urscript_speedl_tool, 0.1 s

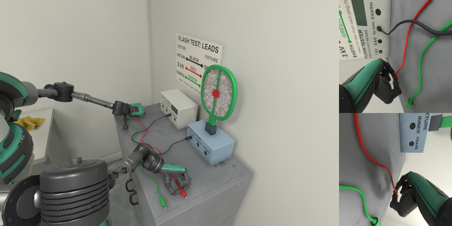R 54 587 362, 38 68 -63, 86 -1 51, 2, tips 18 34 106, 19 59 108, 6 44 70, -10 40 63, -21 40 56. L -201 584 882, -24 69 68, -95 -1 -32, 2, tips 18 -34 106, 18 -58 108, 7 -43 69, -9 -40 61, -21 -40 55. Base. Camera 1507, 0 54 84, 100 0 0

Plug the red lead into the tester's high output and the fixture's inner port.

speedl(in_tool([-0.024, 0.052, -0.078, -0.46, 0.01, -0.43]), a=5) # right
rq_move(255) # right
set_thumb([-0.007, -0.031, 0.023]) # right
set_index([-0.010, 0.030, 0.025]) # right
set_middle([0.000, 0.000, 0.000]) # right
set_ring([0.000, 0.000, -0.013]) # right
set_little([-0.002, 0.001, -0.014]) # right
speedl(in_tool([-0.041, -0.043, -0.055, 0.42, -0.02, 0.42]), a=5) # left
rq_move(255) # left
set_thumb([0.000, 0.000, 0.000]) # left
set_index([0.000, 0.000, 0.000]) # left
set_middle([0.000, 0.000, -0.009]) # left
set_ring([0.000, 0.000, 0.000]) # left
set_little([0.000, 0.000, 0.000]) # left
set_base([0.000, 0.000, 0.00])
